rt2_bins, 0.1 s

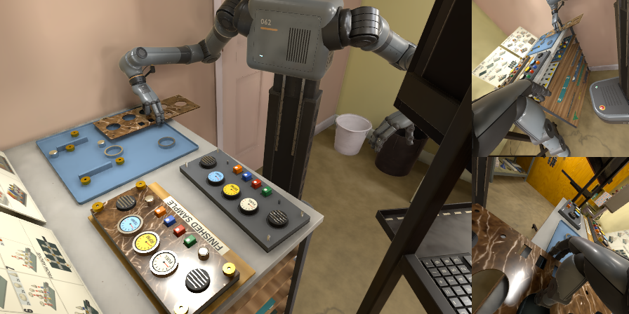R 282 -470 905, 3 -1 -100, 39 92 0, 78, tips 17 1 124, 28 95 125, 6 97 124, -14 43 57. L 201 400 1002, 0 0 -100, -50 87 0, 96, tips 17 13 122, 29 -106 123, 6 -107 125, -18 -107 121. Base. Camera 1131 313 1533, -72 -35 -60, -44 90 1

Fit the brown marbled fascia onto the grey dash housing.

0 128 128 131 128 128 128 87 128 128 128 128 128 128 128 128 128 128 128 128 128 128 128 128 128 128 0 128 128 128 128 128 128 128 128 128 128 128 128 128 128 128
